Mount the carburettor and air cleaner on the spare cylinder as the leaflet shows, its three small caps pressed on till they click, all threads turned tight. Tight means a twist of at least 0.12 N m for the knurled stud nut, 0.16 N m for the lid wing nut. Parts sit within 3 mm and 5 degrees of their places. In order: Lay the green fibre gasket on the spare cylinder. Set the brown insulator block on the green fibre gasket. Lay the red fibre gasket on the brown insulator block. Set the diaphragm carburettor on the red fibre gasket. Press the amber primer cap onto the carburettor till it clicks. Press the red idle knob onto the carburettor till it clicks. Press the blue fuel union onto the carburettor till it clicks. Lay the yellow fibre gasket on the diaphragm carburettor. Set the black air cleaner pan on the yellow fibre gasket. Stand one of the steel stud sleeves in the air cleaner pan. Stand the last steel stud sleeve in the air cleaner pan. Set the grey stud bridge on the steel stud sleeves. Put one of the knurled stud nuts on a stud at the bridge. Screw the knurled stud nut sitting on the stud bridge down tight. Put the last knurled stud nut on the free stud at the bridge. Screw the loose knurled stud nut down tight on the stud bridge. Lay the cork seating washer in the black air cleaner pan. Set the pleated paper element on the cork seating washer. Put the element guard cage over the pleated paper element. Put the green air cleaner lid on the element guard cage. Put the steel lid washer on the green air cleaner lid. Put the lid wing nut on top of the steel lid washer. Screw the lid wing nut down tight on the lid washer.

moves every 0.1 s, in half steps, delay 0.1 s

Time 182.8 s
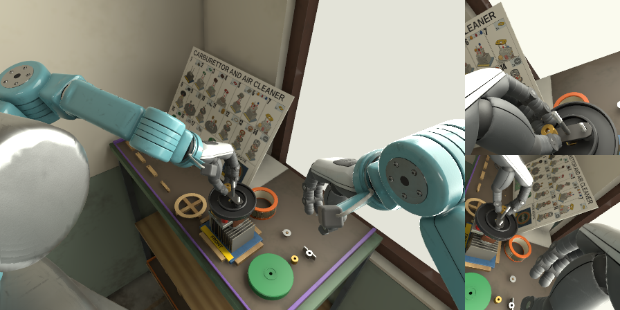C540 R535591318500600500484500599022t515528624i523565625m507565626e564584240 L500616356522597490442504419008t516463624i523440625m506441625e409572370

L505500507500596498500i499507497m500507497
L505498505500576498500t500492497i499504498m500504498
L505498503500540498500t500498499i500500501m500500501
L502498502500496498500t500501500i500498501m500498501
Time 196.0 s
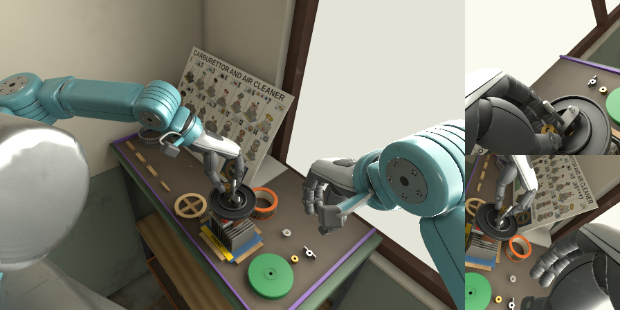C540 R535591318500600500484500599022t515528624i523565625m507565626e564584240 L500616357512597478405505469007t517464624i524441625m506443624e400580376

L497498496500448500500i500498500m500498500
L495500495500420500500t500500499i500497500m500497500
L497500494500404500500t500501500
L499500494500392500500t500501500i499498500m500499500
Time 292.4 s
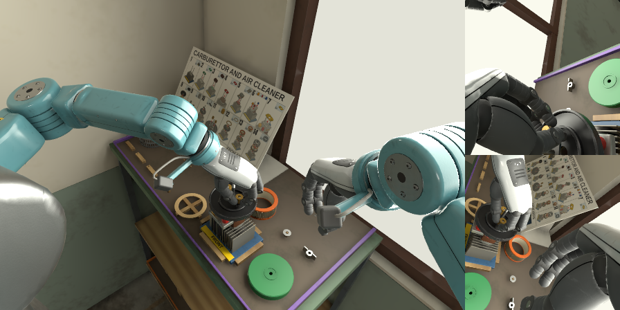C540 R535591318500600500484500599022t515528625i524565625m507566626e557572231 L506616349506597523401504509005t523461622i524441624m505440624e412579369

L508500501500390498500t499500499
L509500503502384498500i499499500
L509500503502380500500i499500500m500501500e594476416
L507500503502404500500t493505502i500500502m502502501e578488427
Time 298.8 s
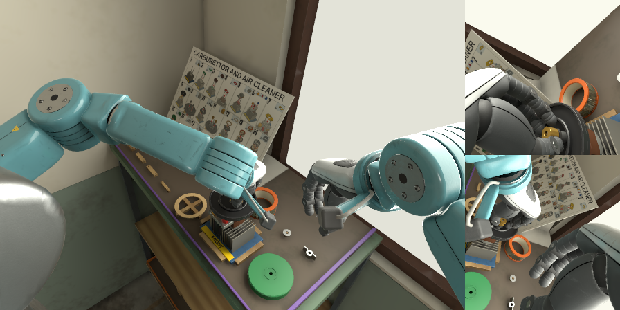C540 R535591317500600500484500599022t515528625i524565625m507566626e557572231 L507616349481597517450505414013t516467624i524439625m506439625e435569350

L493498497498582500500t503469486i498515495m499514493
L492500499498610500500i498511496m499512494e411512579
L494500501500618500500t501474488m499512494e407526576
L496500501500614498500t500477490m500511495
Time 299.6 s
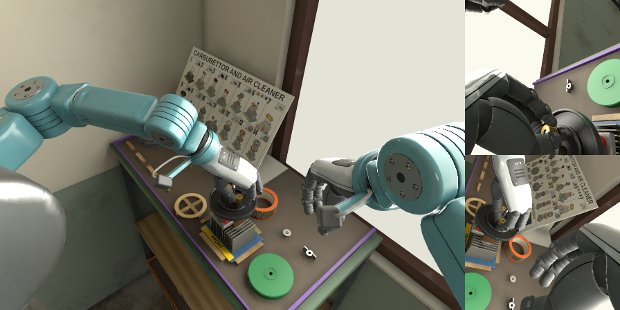C540 R535591318500600500484500599022t515528625i524565625m507566626e557573231 L506616349510597522403505523006t518463623i523442624m506442624e411579369

L502500500500454500500t500500499i500498500m500498500e519488489
L504500497500420500500t500500499m500498500
L506500497500400500500i500499500
L506500499500388500500m500500499
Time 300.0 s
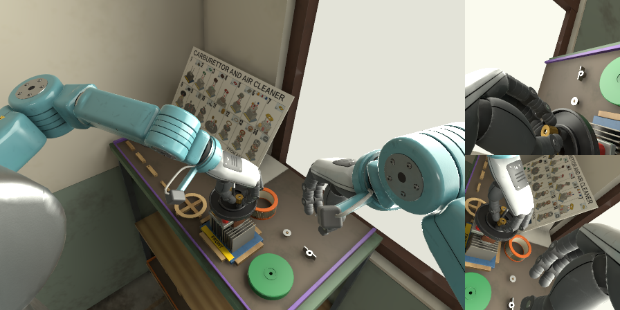C540 R535591318500600500484500599022t515528625i524565625m507566626e557572231 L506616349500597525401504484011t518465623i524440624m506440624e415576367

L508500501500380498500t500499500
Re500500498 L509500503502382500500t497505502i500499501m501499501e591474411
L506498501502422500500t497502501m501498501e558480434
L502498500502474500500t500487496i499505498m500504498
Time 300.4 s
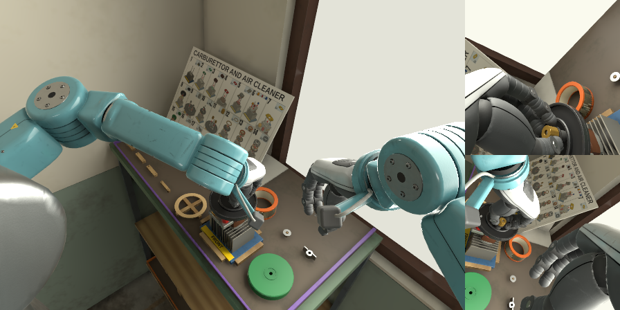C540 R535591318500600500484500599022t515528625i524565625m507566626e557572231 L507616349482597517446505416014t516468624i524439625m506439624e433570352

L496502499500536500500t502472489i498513495m499512495
L493502497500586500500t504468486i497515494m499515494
L494500499498612500500t503472487e411514579
L494500501498618500500
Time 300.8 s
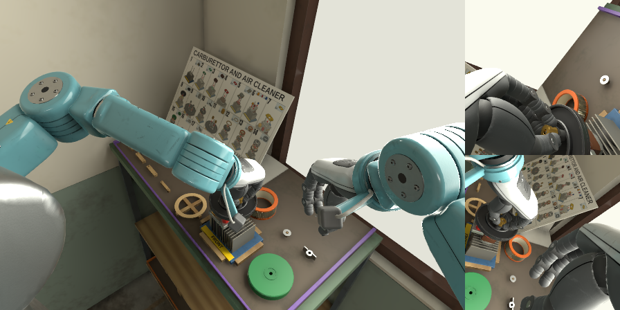C540 R535591318500600500484500599022t515528625i524565625m507566626e557572231 L506616349489597523420505440005t518462623i523442624m506442624e429570356

L496500501500614500500t500477489i499513495m500510495
L498500502500606500500t498480492i499512496m500509496e438540544
L500500502498584498500t498488496i499507498m500505498
L502500500498542498500t500498500i499501500m500501500
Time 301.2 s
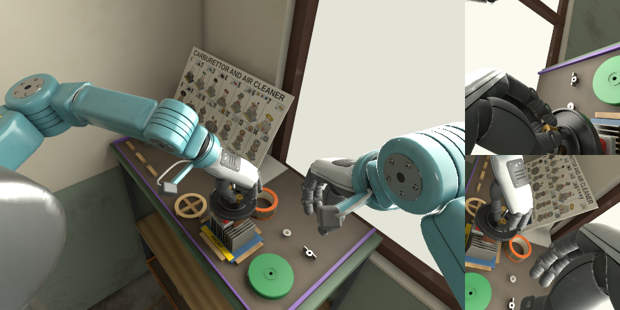C540 R535591318500600500484500599022t515528625i524565625m507566626e557572231 L506616349508597524401504515005t519462623i524442624m506443624e413577368

L502500500500496498500t500500499i499499500m500499500
L504502497500450500500t500500499i499498500m500498500e517488489
L504502497500418500500t500500499i499498500
L506502497500398500500
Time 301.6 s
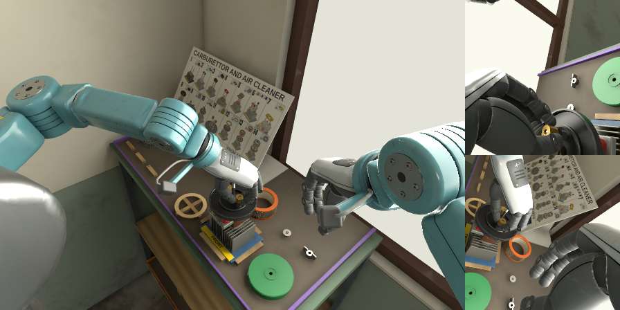C540 R535591318500600500484500599022t515528625i524565625m507566626e557572231 L506616349505597524400505501010t519465623i523440625m506441624e413578369

L506500499500386500500
L508498501500380500500
Re500500498 L507500503502384500500t496504502i502500501m501498501e589476413
L504500501502426500500t497500500i501500500m501500500
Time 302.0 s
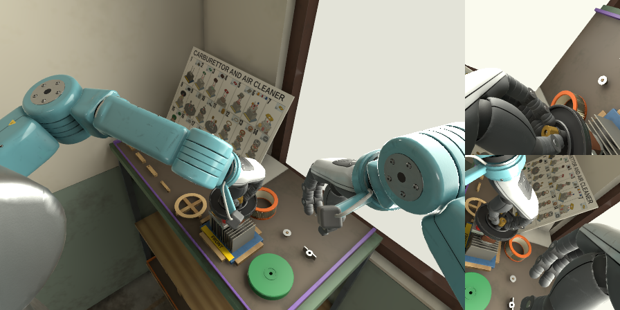C540 R535591318500600500484500599022t515528625i524565625m507566626e557572231 L507616349485597519433504426012t519466623i522439625m506440624e429571357

L502498500502480500500t499486496i500506498m500506498
L496500501500540500500t502472489i498513495m499514494
L493500497500588500500t503470487i498514495m499515494e429500566
L492500499500612500500t502473488i499511496
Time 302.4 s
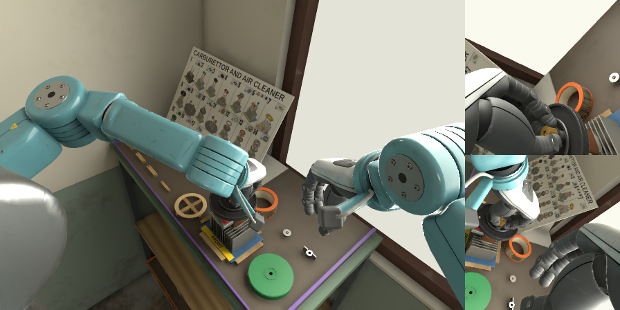C540 R535591317500600500484500599022t515528625i524565625m507566626e557572231 L507616349485597520433505426006t518463623i523443624m506442624e433570352

L492500501500620500500t500477490m500513494
L494500503500614500500t497482492i499508497m499511494e422538559
L497500505500604500500t495487494i498505498m499509495e441532540
L501500504500578498500t497492497i499503499m499505498
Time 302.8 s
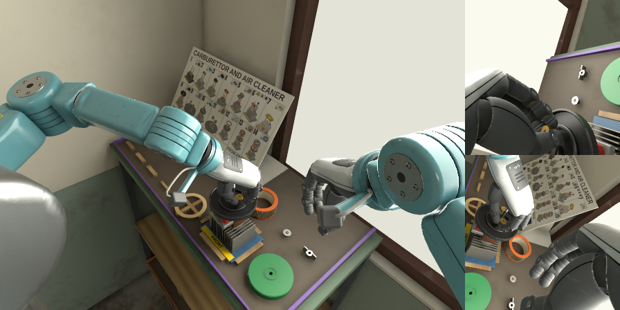C540 R535591318500600500484500599022t515528625i524565625m507566626e557572231 L506616349504597525400504500003t520461623i524444624m506442625e415575367

L503500504498538498500t500499500i500501500m501500500
L503500504498492500500t501500500i501499500m501499501
L502500502500446500500i500498500m501498500e520490489
L502502500500414500500t500500499i500497500m500497500
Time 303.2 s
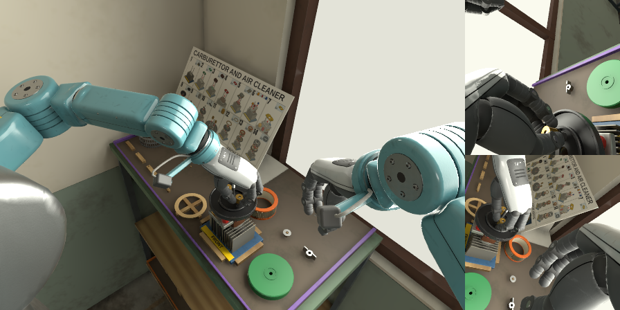C540 R535591318500600500484500599022t515528625i524565625m507566626e557572231 L506616349508597523401504515007t521464623i524443624m506440625e411578369

L506502499500396500500t500501500
L508500501502384500500
L509498503502380498500t500501500e593468421
L507500503502388498500t495504501i500499501m500503500e586476414
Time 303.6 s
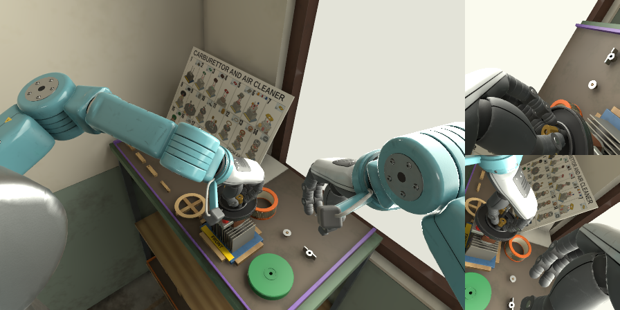C540 R535591318500600500484500599022t515528625i524565625m507566626e557572231 L506616349489597522420504440012t520465623i524440624m506438625e424572360

L504500499502432500500t495497499m500503499
L502500498500486500500t498483495i498505499m500508497
L498500498498546500500t502471488i497513495m499513493
L494500499500592500500t503471487i498513495m499513493e426502568
